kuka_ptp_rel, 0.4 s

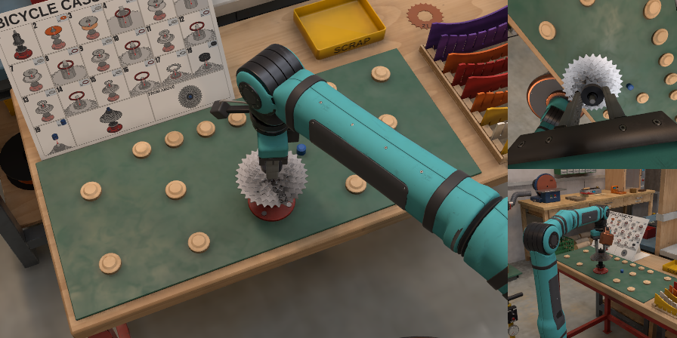R joints -30 -11 105 0 85 131, 485 243 139, 1 0 -100, 98 -19 1, 38. Camera -157 408 1143, 53 -11 -84, -24 -97 -2

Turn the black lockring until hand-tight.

PTP_REL {A1 0.20, A2 -0.06, A3 0.06, A4 0.43, A5 -0.16, A6 0.10}
GRIP(52.9)
